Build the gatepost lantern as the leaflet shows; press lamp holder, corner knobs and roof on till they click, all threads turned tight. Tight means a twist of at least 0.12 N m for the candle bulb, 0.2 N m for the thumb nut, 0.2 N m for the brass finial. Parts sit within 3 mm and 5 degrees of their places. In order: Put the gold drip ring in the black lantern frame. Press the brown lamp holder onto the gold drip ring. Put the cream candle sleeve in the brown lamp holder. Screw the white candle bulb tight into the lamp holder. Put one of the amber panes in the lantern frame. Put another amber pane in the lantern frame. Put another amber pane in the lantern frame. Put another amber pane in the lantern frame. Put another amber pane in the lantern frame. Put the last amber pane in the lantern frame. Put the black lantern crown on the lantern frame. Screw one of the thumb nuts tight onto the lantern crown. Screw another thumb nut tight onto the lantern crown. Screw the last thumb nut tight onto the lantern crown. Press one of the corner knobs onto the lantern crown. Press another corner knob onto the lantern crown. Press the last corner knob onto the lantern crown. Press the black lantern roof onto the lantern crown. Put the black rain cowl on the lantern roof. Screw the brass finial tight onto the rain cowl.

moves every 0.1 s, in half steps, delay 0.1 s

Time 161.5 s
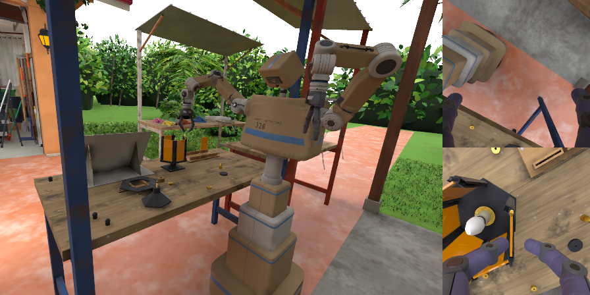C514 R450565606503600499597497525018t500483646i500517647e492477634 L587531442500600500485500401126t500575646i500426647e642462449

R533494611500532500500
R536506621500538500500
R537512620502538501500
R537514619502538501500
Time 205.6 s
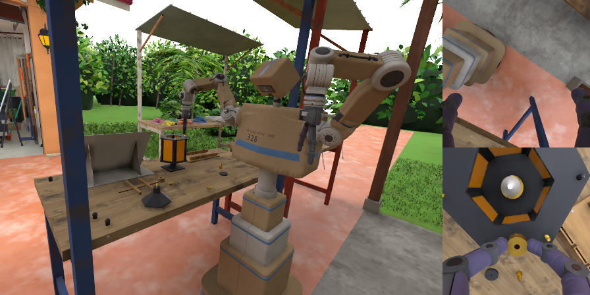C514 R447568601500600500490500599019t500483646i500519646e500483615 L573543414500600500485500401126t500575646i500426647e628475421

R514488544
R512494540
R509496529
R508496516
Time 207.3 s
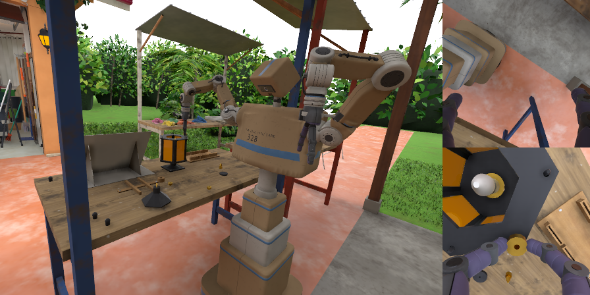C514 R446573611501600501490499600019t500483646i500518646e498486617 L574543414500600500485500401126t500575646i500426647e628475421

R502500501
hold
hold
R502498501
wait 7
R502498501501546502500
R502500501501594502500
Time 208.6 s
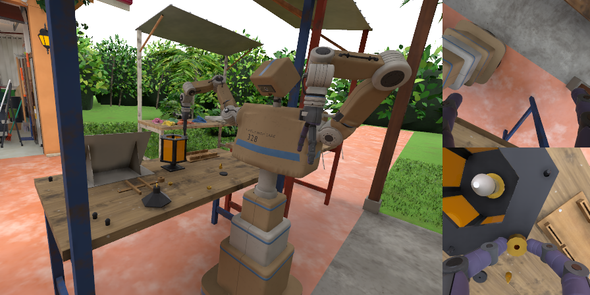C514 R446573611500600501494499600019t500483646i500518646e498487617 L574543414500600500485500401126t500575646i500426647e628475421

R502500501498612501500
R502498501498616501500e495506503
R502500501500614500500
R502500501500614500500i500483493e498500499
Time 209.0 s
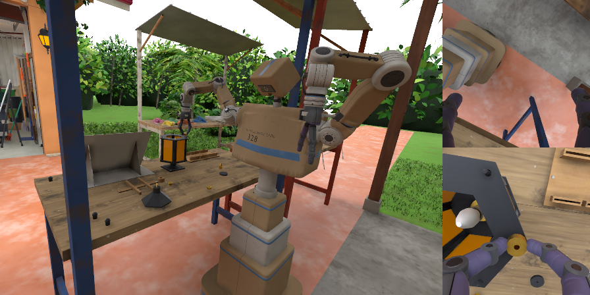C514 R446573612500600500570500572019t500482646i500518646e498489619 L574543414500600500485500401126t500575646i500426647e628475421

R504498501500614500500
R504498501500614500500e499504502
R504500501500616500500e499496496
R504498501500616500500
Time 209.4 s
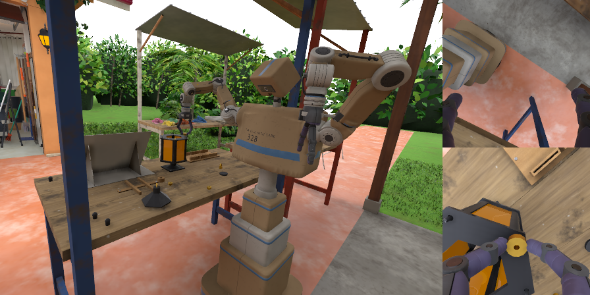C514 R446573612500600500600500494019t500483646i500518646e498490620 L573543414500600500485500401126t500575646i500426647e628475421

R504498499500612500500e499504502
R504500499500616500500e500500500
R504498499498614501500
R504498499498614501500e500500500
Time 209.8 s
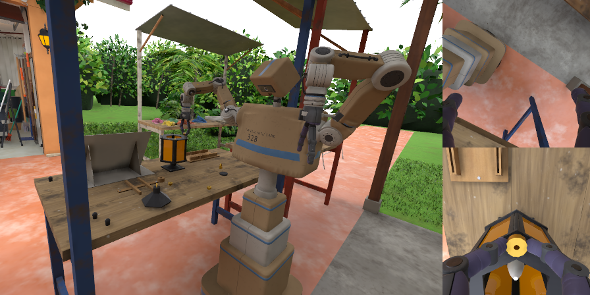C514 R446573612500600500562500421019t500483646i500518646e499489619 L573543414500600500485500401126t500575646i500426647e628475421

R504498499500614500500
R504498499500614500500e499502502
R502498499498614501500e499498498
R504498499498616501500
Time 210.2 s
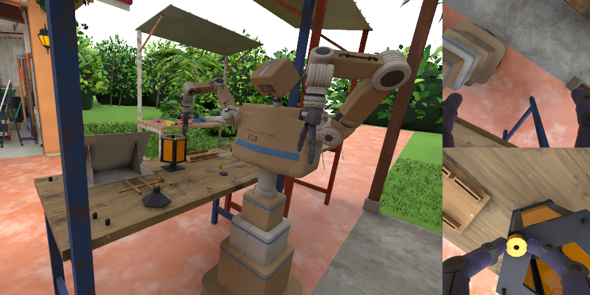C514 R446573612499600500483499402019t500483646i500518646e499490620 L573543414500600500485500401126t500575646i500426647e628475421

R504498499500616500500e499500498
R502498499500612500500
R502498499500614500500e497504503
R502498499499612502500e499494496
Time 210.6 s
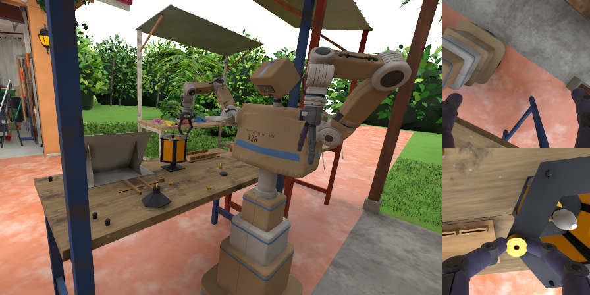C514 R446573612500600500409500459019t500483646i500518646e499490620 L574543414500600500485500401126t500575646i500426647e628475421

R502498499501612502500
R502498499500616500500t500510496i500487496e496504501
R502500499498614501500t500503499i500495499
R502500499500608500500t500499500i500501500e499504502
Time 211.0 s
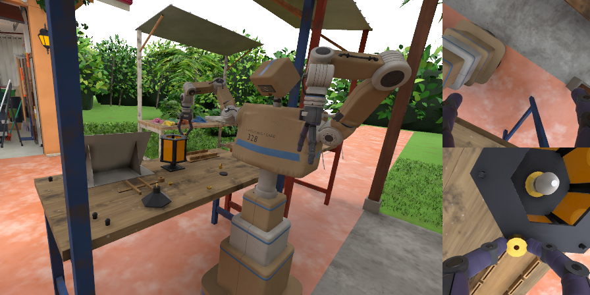C514 R446573611500600501405500531019t500482646i500518646e499490620 L574543414500600500485500401126t500575646i500426647e628475421

R502498501500566500500t500497500i500503500
Rt500496500i500504500
R502498499501504502500t500497500
R504498499t500497500
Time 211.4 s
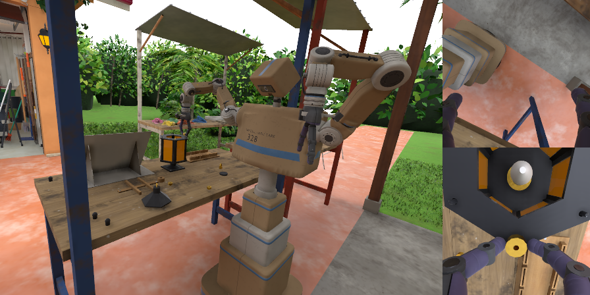C514 R446573612500600501425500566026t500479646i500521646e498491620 L573543414500600500485500401126t500575646i500426647e628475421

Rt500497500
R504496501500492500500t500498500i500501500
R502496501500450500500
R502494501500406500500i500501500
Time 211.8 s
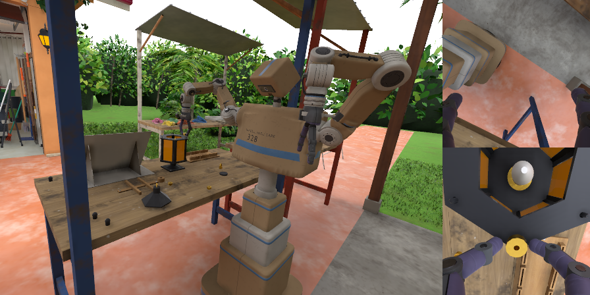C514 R446573611500600501420499561031t500476646i500523646e499491620 L574543414500600500485500401126t500575646i500426647e628475421

R504494501500384500500
R504494499500380500500e502476483
R504496499500382500500e498484486
R502496501500380500500e498496494
